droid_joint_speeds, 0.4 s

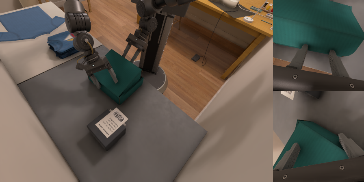R joints 93 19 -123 72 -19 17 -38, 681 -67 77, 23 60 -77, 31 -79 -53, 92. L joints 101 -13 -123 117 -69 -47 23, 485 -38 93, 66 -23 -71, -33 -94 0, 50. Torso joints 697. Base. Camera 1035 168 625, -56 -13 -82, -36 93 10

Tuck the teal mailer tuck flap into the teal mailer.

[0.00, 0.00, 0.00, 0.00, 0.00, 0.00, 0.00, 0.17, -0.05, 0.19, 0.19, -0.19, 0.17, 0.37, -0.52, 0.55, 0.000, 0.000, 0.000, 0.000]
